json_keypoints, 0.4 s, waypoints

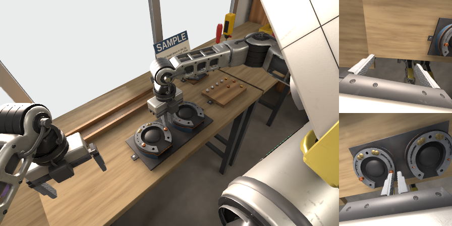R 441 33 93, 0 0 -100, 11 -99 0, 12. L 360 344 167, 0 0 -100, -3 -100 0, 110. Base. Camera 62 246 582, 60 -35 -72, -56 -83 -6
{"right": {"points": [440.8, 33.0, 213.5, 439.4, 48.6, 93.4, 443.0, 16.9, 93.5]}, "left": {"points": [361.0, 343.5, 287.4, 358.4, 278.6, 167.4, 362.5, 408.5, 167.4]}, "base": [0.0, 0.0, 0.000]}

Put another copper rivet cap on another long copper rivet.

{"right": {"points": [464.2, -108.2, 221.7, 462.3, -88.7, 101.6, 466.8, -128.5, 101.8]}, "left": {"points": [361.4, 343.4, 287.3, 358.8, 278.4, 167.3, 362.9, 408.4, 167.3]}, "base": [-0.1, -0.1, -0.001]}
